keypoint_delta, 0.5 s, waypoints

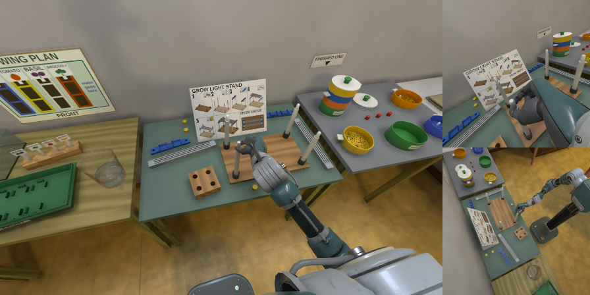R 66 539 426, -60 63 49, 61 -3 79, 1, tips 15 37 124, 16 60 125, 7 45 63, -10 43 56, -22 41 51. Base. Head -15 52. Camera 797, 0 79 61, 100 0 0

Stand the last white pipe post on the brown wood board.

R502530502502500501496500494t501511497i502490497m500500500r500499500l500500500 E500499
